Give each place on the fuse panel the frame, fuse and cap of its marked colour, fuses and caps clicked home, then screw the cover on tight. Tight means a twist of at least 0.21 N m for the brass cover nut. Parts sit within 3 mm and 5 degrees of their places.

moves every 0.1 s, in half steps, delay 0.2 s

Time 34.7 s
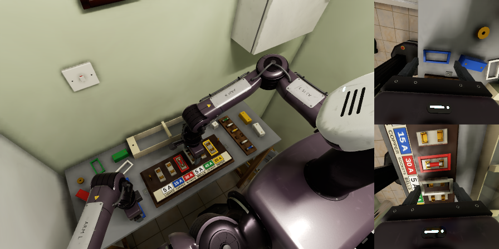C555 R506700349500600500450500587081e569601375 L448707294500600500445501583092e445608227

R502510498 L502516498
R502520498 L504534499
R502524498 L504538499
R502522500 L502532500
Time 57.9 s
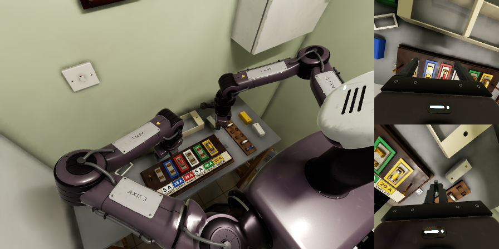C555 R538701385500600500515500599009e605603388 L472695347488598514575500566093e443596280

R473492457500538500500e461486493 L398506480492488492500e492500472
R473492457500536502500e462490494 L398504482492488492500
R473492457500536502500e463500492 L400508480492488492500
R473494457500536500500e461494491 L412512483493488492500
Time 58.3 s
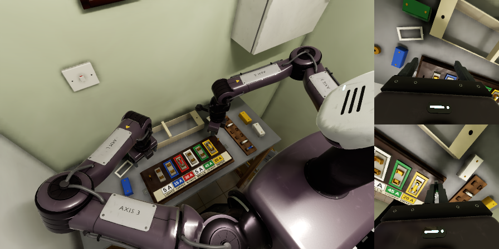C555 R532699376500600500542500591009e598601387 L449697343494600506569500573093e441596272

R475492458500536500500e457492489 L425518486495490495500
R472490459500536500500e459498489 L449526491497494497500
R473492457500536500500e458496487 L471536492496496499500
R475492458500536500500e458488485 L486530497498498500500
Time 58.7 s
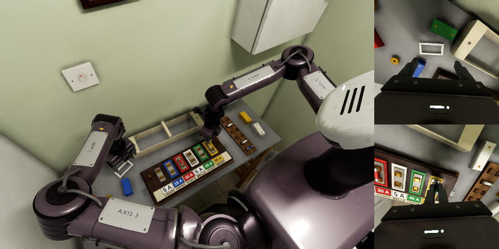C555 R525698366500600500565500576009e589600385 L430700340499600501562499578093e441599273

R476494460500536502500e464496486 L498520500
R481504467500528502500 L502510498
R488512479500518500500
R496510489
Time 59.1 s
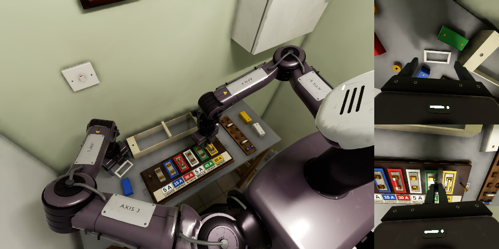C555 R518697357500600500583500555009e582599382 L427707339500600500561500579093e441602275

R501502496500502500500
hold
hold
hold
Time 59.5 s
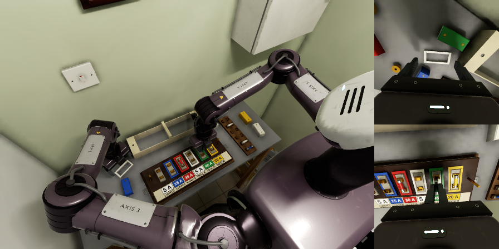C555 R517699355500600500586500551009e580601381 L427707339500600500561500579093e441602275

hold
hold
R504500501 L506496499
R506500501
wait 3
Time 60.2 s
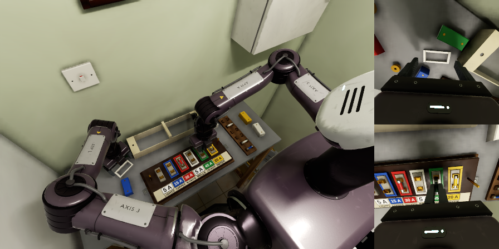C555 R518699356500600500586500551009e581601381 L427707339500600500561500579093e441602275

hold
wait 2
R504506499 L504516499
R502512500 L504534499
R502516500 L502538498
